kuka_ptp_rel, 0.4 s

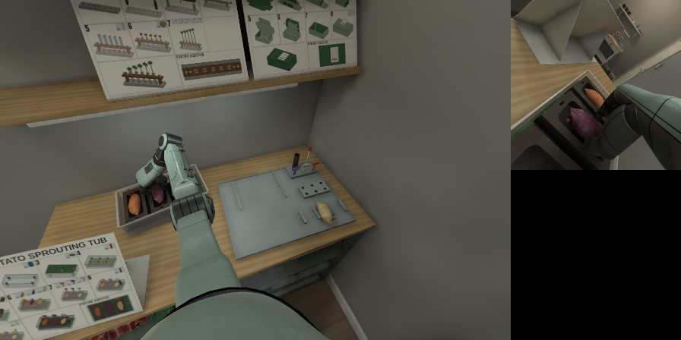R joints -10 56 41 39 -90 -99, 759 256 110, 19 8 -98, -30 95 2, 22, tips 19 28 148, 20 85 150, 8 54 76, -13 51 68. Torso joints 676. Base. Camera 108 -22 798, 68 -19 -71, -27 -96 0

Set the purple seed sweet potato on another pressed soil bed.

PTP_REL {A1 0.00, A2 0.01, A3 -0.69, A4 0.00, A5 0.53, A6 -0.43}
GRIP(6.8)
